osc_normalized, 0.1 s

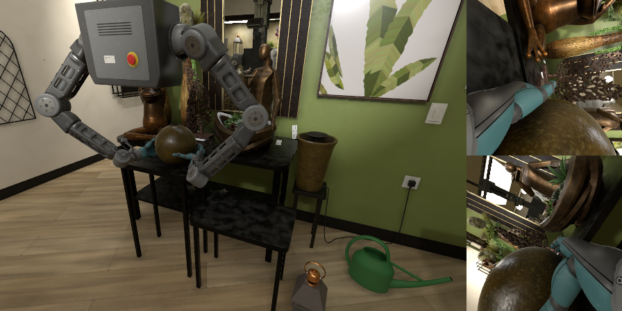R 167 -76 785, 26 94 22, 96 -26 1, 96, tips 15 -36 106, 21 130 107, 3 131 108, -13 131 104. L 188 65 783, 53 -80 29, -83 -41 38, 25, tips 68 -88 86, 31 -123 115, 6 -134 119, -20 -125 114. Base. Camera -712 -669 1168, 87 33 -37, 37 -93 2

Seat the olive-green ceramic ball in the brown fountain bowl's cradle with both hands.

[0.000, 0.019, -0.003, 0.000, 0.000, 0.000, -1.00, 0.000, 0.000, 0.000, 0.000, 0.000, 0.000, 0.000, 0.000, 0.000, 0.000, 0.000, 0.000, 0.004, -0.024, -0.003, 0.000, 0.000, 0.000, 0.49, 0.000, 0.000, 0.000, 0.000, 0.000, 0.000, 0.000, 0.000, 0.000, 0.000, 0.000, 0.000, 0.000, 0.000, 0.000]
